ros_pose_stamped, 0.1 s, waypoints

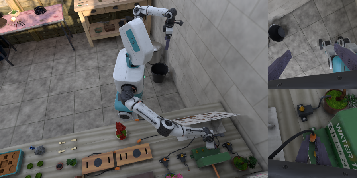R 713 -401 70, 52 -7 -85, -10 -99 2, 17. L 306 315 441, 0 0 -100, 0 -100 0, 128. Base. Camera 203 -734 1273, -12 55 -83, 99 12 -6
right_pose: {position: {x: 0.7134, y: -0.4008, z: 0.0696}, orientation: {x: 0.961, y: -0.046, z: 0.271, w: 0.024}}
right_gripper: {position: 0.0165}
left_pose: {position: {x: 0.3065, y: 0.3152, z: 0.4415}, orientation: {x: 1.000, y: 0.000, z: 0.001, w: 0.000}}
left_gripper: {position: 0.1280}
base: {forward: 0.0000, left: 0.0000, turn_left: 0.000}

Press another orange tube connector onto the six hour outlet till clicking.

right_pose: {position: {x: 0.7102, y: -0.4010, z: 0.0685}, orientation: {x: 0.963, y: -0.045, z: 0.266, w: 0.025}}
right_gripper: {position: 0.0000}
left_pose: {position: {x: 0.3088, y: 0.3144, z: 0.4413}, orientation: {x: 1.000, y: 0.000, z: 0.000, w: 0.000}}
base: {forward: -0.0007, left: 0.0000, turn_left: 0.000}
